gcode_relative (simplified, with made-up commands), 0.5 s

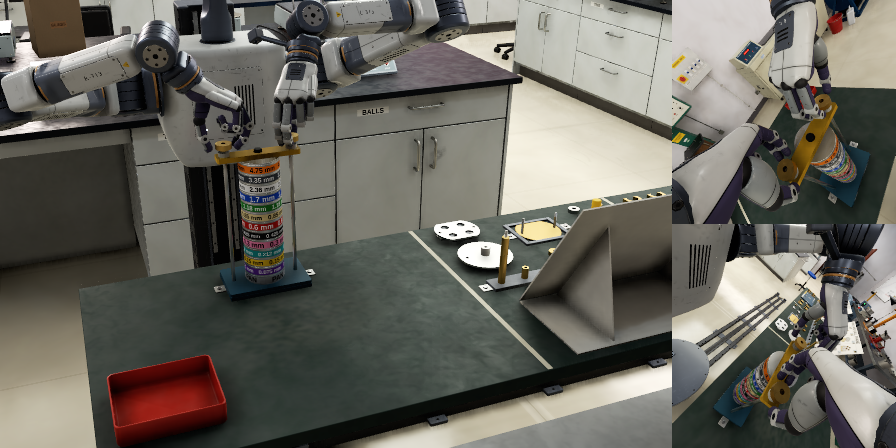R 412 -69 315, 1 0 -100, -10 100 0, 39, tips 15 20 124, 24 73 125, 7 73 125, -10 40 66, -22 39 58. L 407 63 315, -1 0 -100, -86 51 1, 39, tips 15 -20 124, 24 -73 125, 7 -73 126, -10 -40 66, -22 -39 60. Base. Camera 1772 -300 800, -85 29 -43, 32 95 -1

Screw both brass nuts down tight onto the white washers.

T1 G91 G1 X-0.1 Y-0.5 Z0.6 A0.3 B-0.2 C49.8 S26.1
T1 M100 (thumb) 0.0 7.0 0.0
T1 M100 (index) -0.1 -8.1 -0.1
T1 M100 (middle) 0.0 -7.7 0.0
T1 M100 (little) 0.9 -0.1 1.6
T2 G91 G1 X0.2 Y-0.4 Z0.1 A-0.1 B-0.4 C49.9 S25.6
T2 M100 (thumb) 0.2 -6.9 -0.1
T2 M100 (index) 0.0 7.7 0.3
T2 M100 (middle) -0.2 7.2 0.0
